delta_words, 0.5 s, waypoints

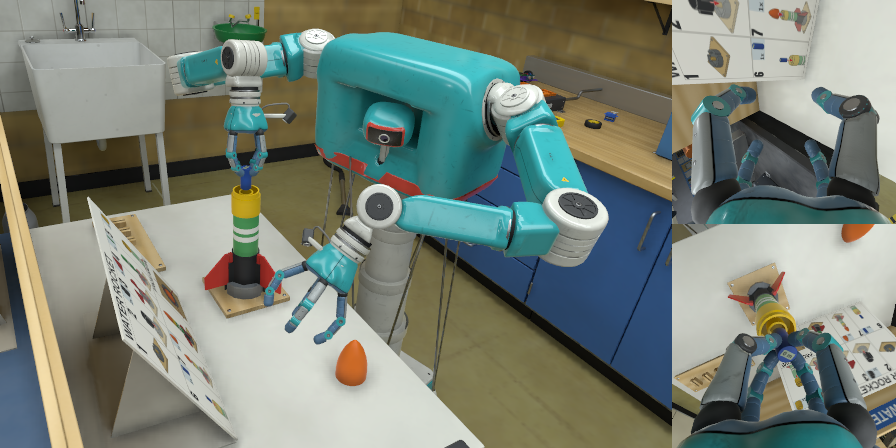R -140 453 1016, 7 97 -24, -56 -16 -82, 17, tips 0 -13 123, 15 0 123, 0 18 123, -16 0 123. L -16 539 666, -53 77 -35, 7 45 89, 80, tips 0 47 123, 47 0 123, 0 -46 123, -47 0 123. Base. Camera 1512, 4 48 87, 100 -9 0

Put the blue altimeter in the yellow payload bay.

R down 10 tipaway 0 close 15t500509496i487501493m500487494r512501493 L open 1t500500500i500500500m500500500r499500500 B500500500
